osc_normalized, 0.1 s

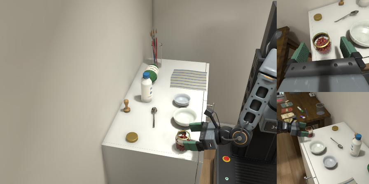R 380 -407 70, -11 -93 -35, -99 12 0, 94. Camera 1096 -401 790, -78 -23 -58, -25 97 -4

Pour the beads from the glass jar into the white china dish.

[-0.004, -0.048, -0.031, 0.000, 0.000, 0.000, -0.89]
